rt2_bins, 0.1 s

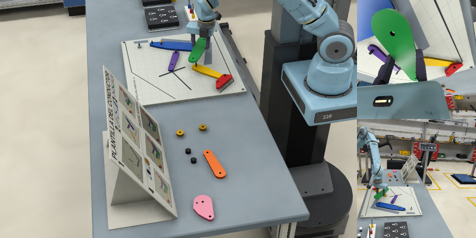R -265 -368 75, -1 -1 -100, 48 88 -2, 47. Base. Camera 1344 -707 1061, -76 10 -64, 17 98 -5

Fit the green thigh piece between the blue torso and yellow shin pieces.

0 121 128 126 129 128 140 122 128 128 128
